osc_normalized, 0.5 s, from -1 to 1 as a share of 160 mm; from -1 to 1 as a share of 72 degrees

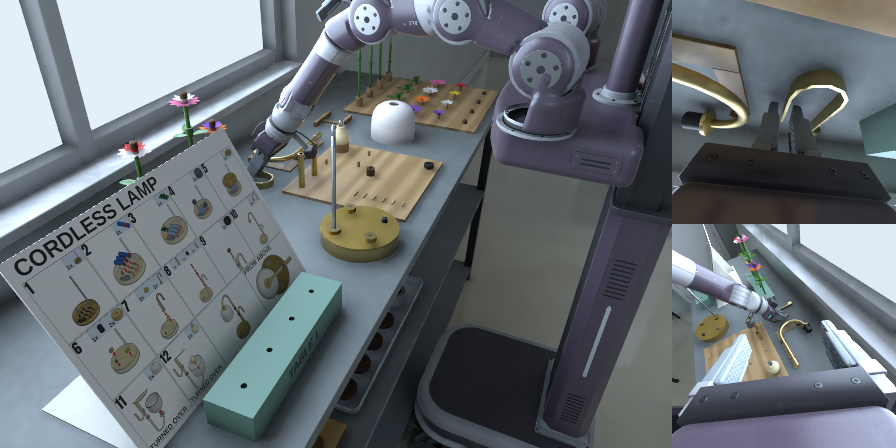R 606 -146 1122, 30 82 -49, 94 -34 -1, 94. L 679 148 824, 55 2 -84, -3 100 1, 17. Base. Camera -8 1106 1421, 37 -75 -55, -90 -44 0

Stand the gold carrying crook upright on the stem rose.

[0.000, 0.000, 0.000, 0.000, 0.000, 0.000, -1.00, 0.014, 0.005, -0.023, 0.000, 0.002, -0.007, 1.00, 0.000, 0.000, 0.000]
